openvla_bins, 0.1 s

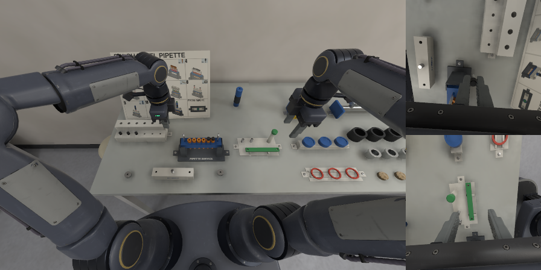R 294 -26 540, 0 56 83, 1 83 -56, 50. L -136 -44 601, 0 57 82, -1 -82 57, 10. Base. Head -6 55. Camera 1407, 0 -57 -82

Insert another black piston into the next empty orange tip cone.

128 128 128 128 128 128 116 145 129 121 128 128 128 1 128 128 128 128 128
